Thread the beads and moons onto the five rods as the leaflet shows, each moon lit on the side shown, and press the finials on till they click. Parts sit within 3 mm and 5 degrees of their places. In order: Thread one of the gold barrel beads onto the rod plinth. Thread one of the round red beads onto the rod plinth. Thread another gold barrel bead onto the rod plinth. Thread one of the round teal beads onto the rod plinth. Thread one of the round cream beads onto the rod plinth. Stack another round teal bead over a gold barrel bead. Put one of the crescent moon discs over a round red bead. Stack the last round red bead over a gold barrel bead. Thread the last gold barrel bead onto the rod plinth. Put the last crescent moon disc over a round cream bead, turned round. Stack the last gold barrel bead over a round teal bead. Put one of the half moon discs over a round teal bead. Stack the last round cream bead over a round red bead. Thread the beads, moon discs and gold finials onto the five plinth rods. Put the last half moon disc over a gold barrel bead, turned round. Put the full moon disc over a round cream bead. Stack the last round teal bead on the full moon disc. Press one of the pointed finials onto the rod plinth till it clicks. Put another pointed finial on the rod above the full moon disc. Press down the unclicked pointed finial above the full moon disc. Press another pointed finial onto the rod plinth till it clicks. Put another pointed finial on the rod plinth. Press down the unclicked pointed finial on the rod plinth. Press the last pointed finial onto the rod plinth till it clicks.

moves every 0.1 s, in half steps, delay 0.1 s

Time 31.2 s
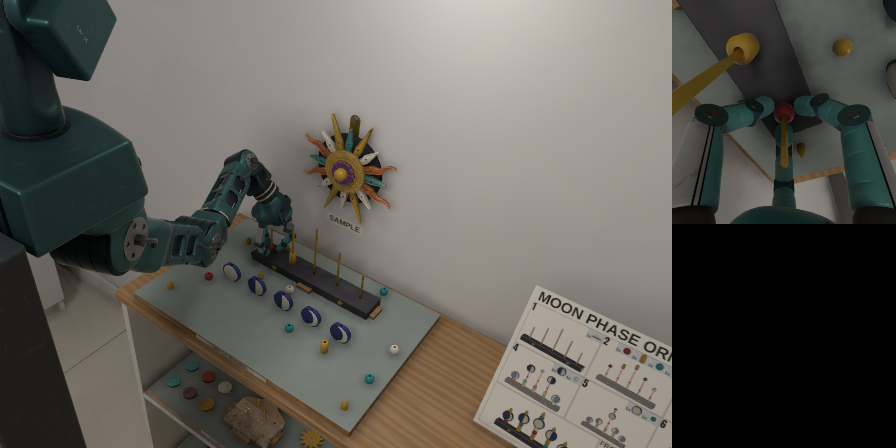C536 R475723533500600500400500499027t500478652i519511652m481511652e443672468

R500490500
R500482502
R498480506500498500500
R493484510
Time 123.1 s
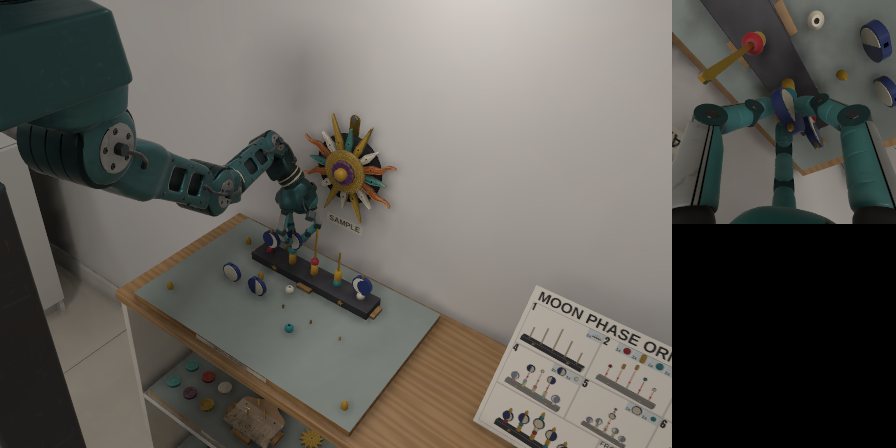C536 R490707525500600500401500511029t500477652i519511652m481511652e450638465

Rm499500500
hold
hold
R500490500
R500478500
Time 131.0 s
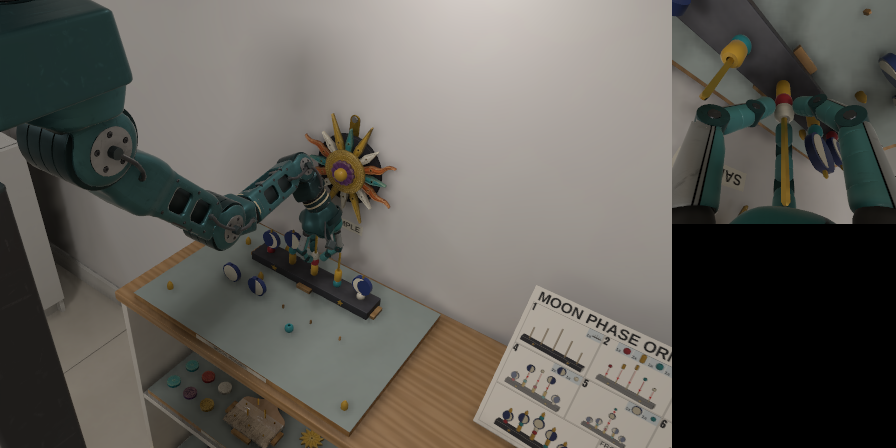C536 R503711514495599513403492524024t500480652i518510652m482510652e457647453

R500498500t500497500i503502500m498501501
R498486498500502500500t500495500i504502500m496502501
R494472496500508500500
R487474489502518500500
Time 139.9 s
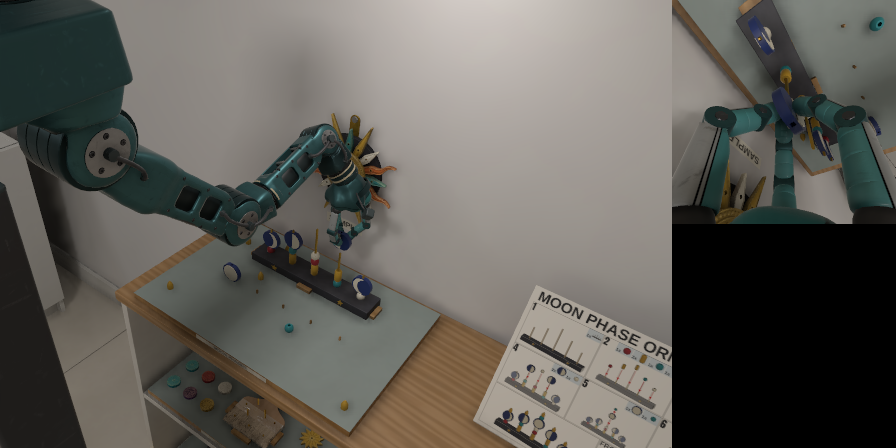C536 R518690505500600500400500506009t500490649i516509652m492505649e463644453

R500504500500504500500
R498510502500506500500
R498510502500506498500
R498510502500504498500
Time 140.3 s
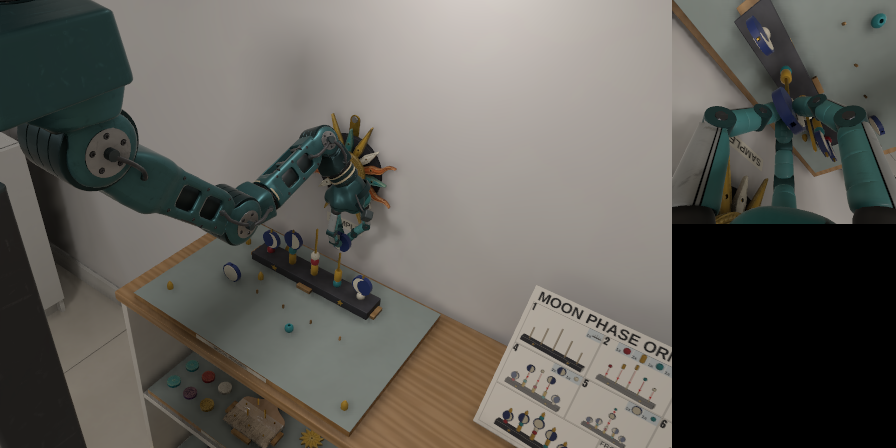C536 R518692506500600500400500510009t500490649i516509652m492505649e463644453

R498512500
R500512500
R500512500
R500510500
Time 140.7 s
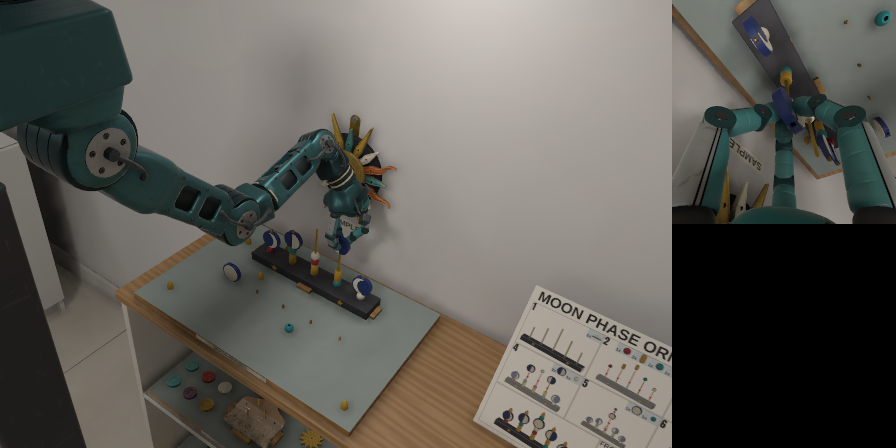C536 R518694506500600500401500510009t500490649i516509652m492505649e463644453

R500508500
R500504500
hold
hold
R500518500
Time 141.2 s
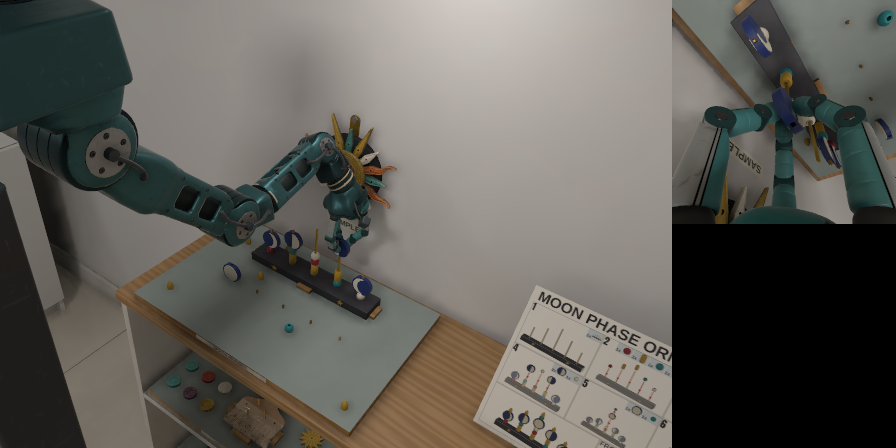C536 R518695506500600500401500510009t500490649i516509652m492505649e463644453

R502538500
R502552500
R502552500
R500538500
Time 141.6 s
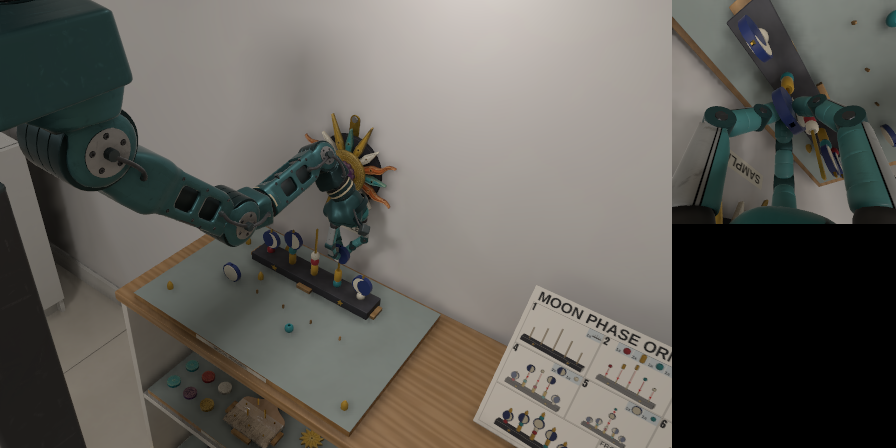C536 R518703506500600500401500510009t500490649i516509652m492505649e463644453

R500520500i481489489m510494493
Rt500502498i486492492m505497496
Rt500493501i497498497m495503501
Rt500487503i504502500m488507503
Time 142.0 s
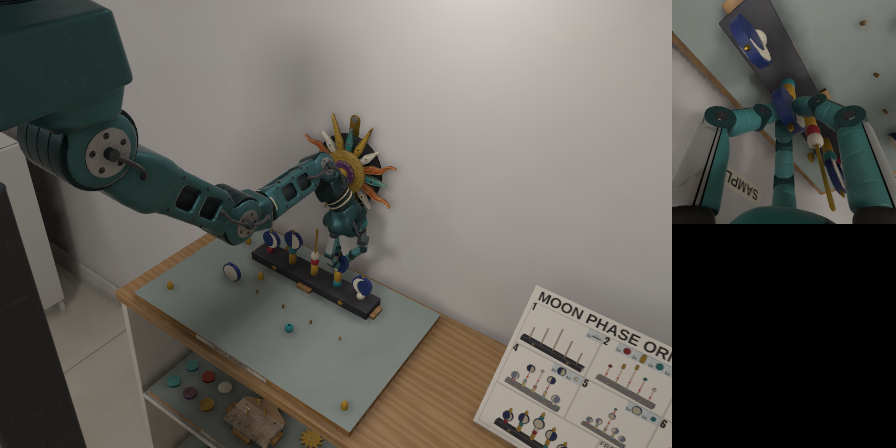C536 R518707506500600500401500510009t500489649i516509652m492505649e463644453

Rt500486504i505503501m487508504
Rt500490502i506503501m488507503
Rt500497501i503502501m495503502
Rm499501500
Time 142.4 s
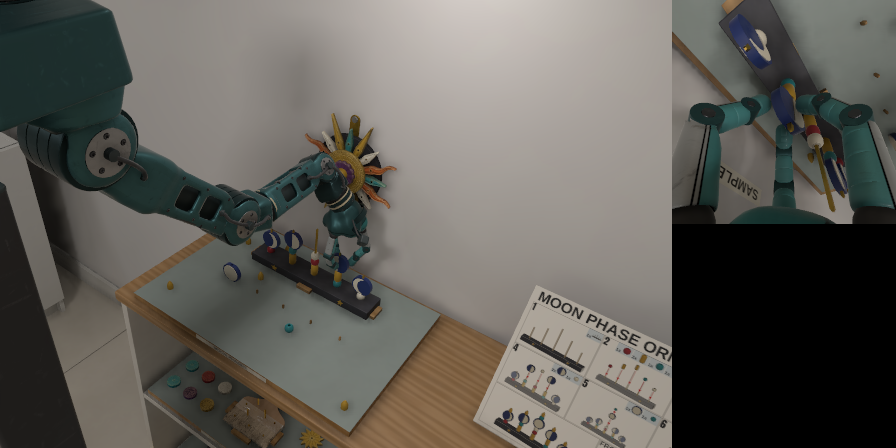C536 R518707506500600500401500510031t500475653i520512652m480512652e463644453

Rt500501500
Rm501499500
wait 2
R500482500t500498500i501501500m499501500
R500462500
R496448500
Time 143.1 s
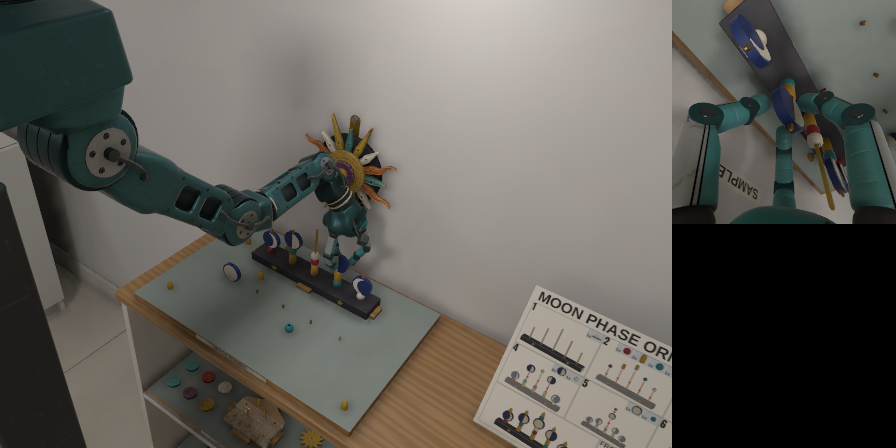C536 R518705506501600500401501510034t500474653i522513653m478513653e463644453

R490444495
R475446489500500502500
R455454484
R439468483498498504500
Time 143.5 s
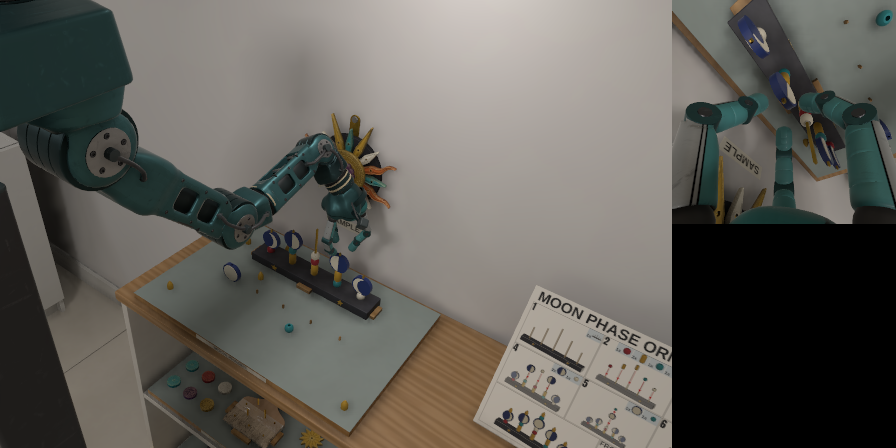C536 R514693504500600501401500511036t500473653i523513653m477513653e460648451

R429482486498498504500
R418498496498498504500
R412514503496498504500
R409526513
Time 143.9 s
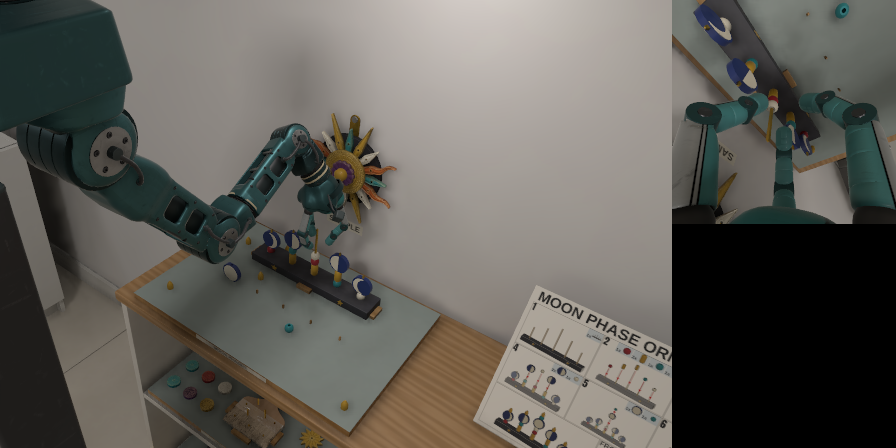C536 R498691502498600500400498509036t500473653i523513653m477513653e451653448

R409536521496500504500
R409542525496500504500
R410544527496498504500
R410546529496498502500
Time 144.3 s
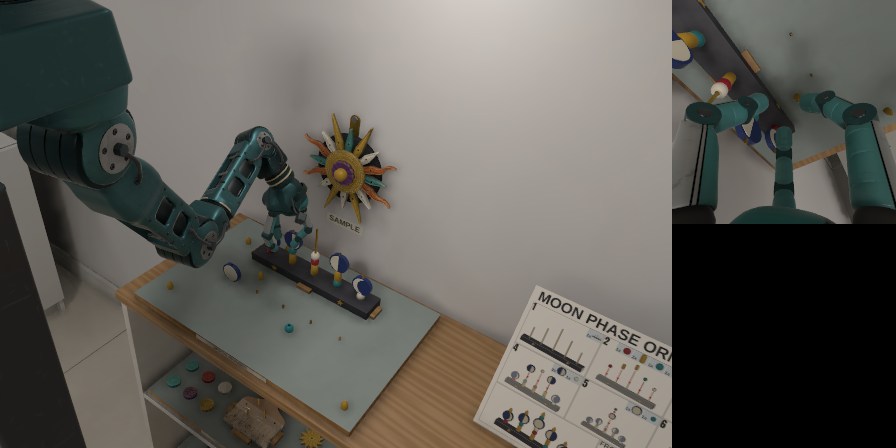C536 R479698506496600497400497509036t500473653i523513653m477513653e442655449

R412548529
R417552526498500502500
R423556520496498502500
R445554513
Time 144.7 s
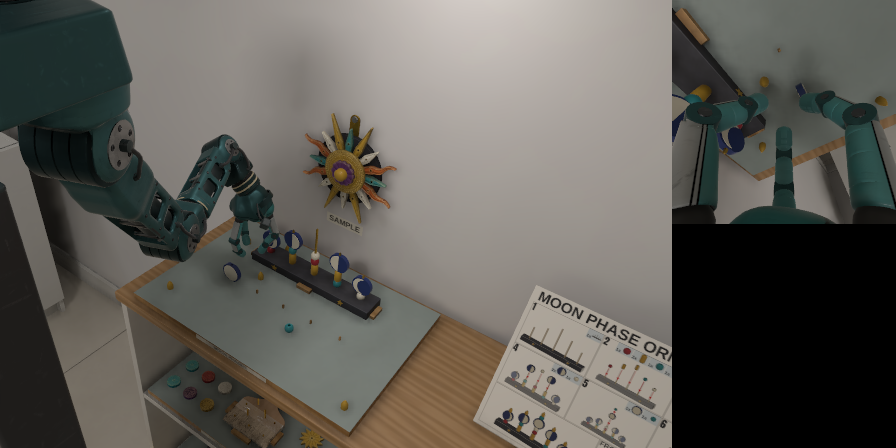C536 R460709512496600494400496508036t500473653i523513653m477513653e435654452

R472546505
R490526501
hold
hold
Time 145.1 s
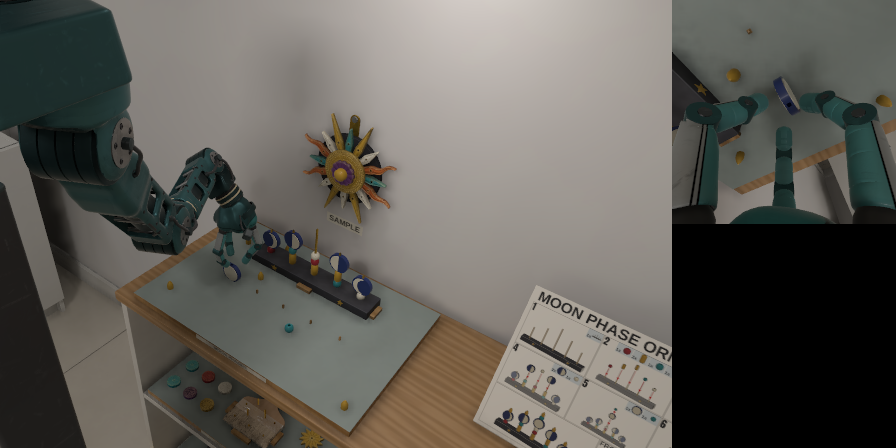C536 R454717513496600493400496507036t500473653i523513653m477513653e433653453

hold
R500510500
R500522500t500503500i497499500m502499500
R500530500500500502500t500503499i495497498m504497498
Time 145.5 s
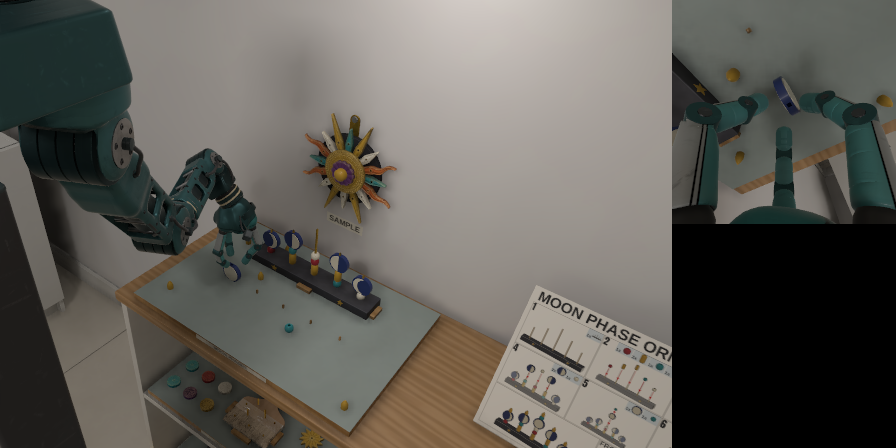C536 R454719513496600493400496507036t500473653i523513653m477513653e433653453

R500532500t500502500i498499500m502499500
R502526500t500506500i496497500m506497500
R502516500t500510501m508496501
R500506500t500505500i496497500m504498500
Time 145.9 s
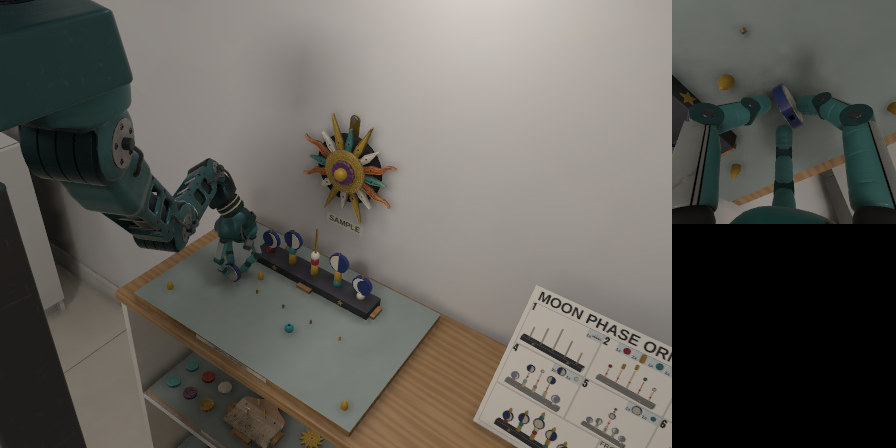C536 R454725513495600493400495507026t500479653i519511653m482511653e434652454

Rt500505500i495497500m504497500
Rt500501500i497498500m501499500
Rt500505498i496498497m505497497
Rt500507496i492496495m508495495
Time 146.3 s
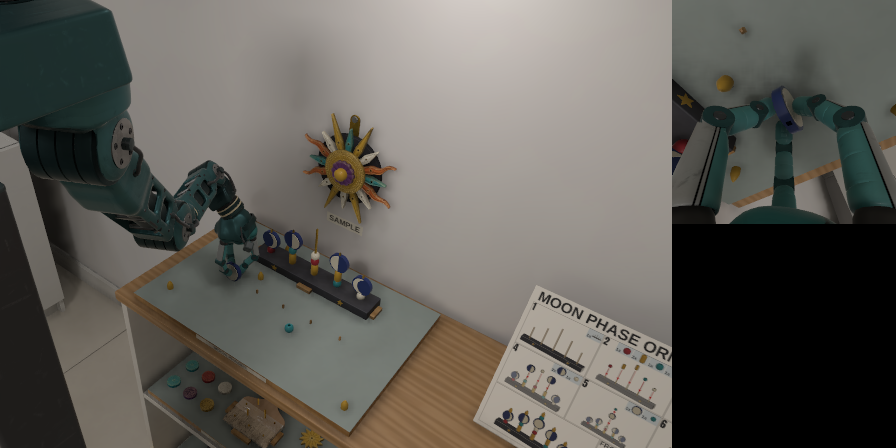C536 R454725513495600493400495507017t500484653i516509653m486508653e433652454

Rt500506497i493496496m507496496
R500494500i492495496m505497498
R500486500i493496497m505497498
R500482500
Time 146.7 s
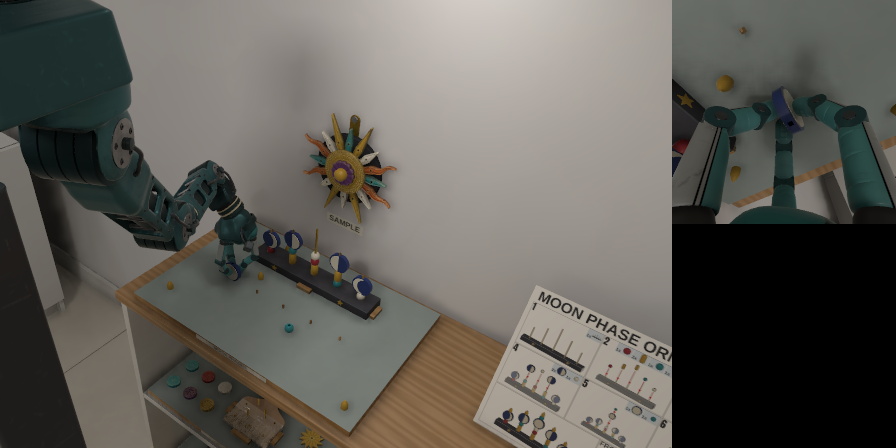C536 R454724513495600493400495507013t500487651i516509652m489506651e433652454

R500482498
R500482500
R500484500
R500490500
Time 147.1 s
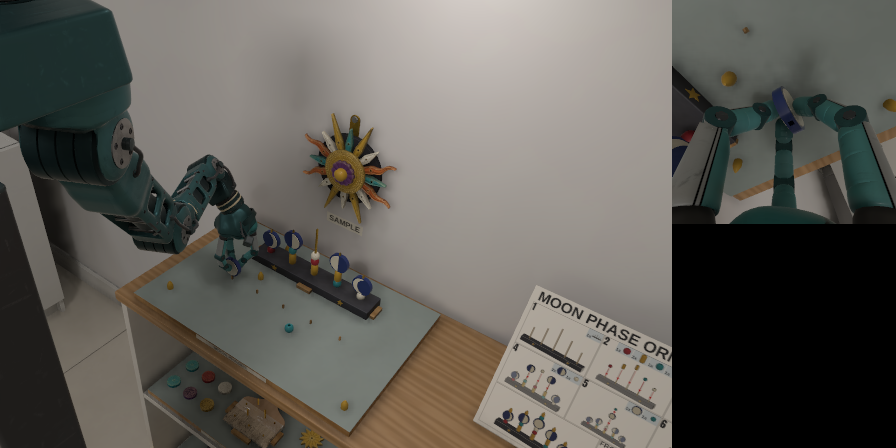C536 R454720513495600493400495507012t500488651i516509652m490506651e433653453

hold
hold
R506480500t500504498i491495495m505497497
R516460501t500505498i490494495m506496497
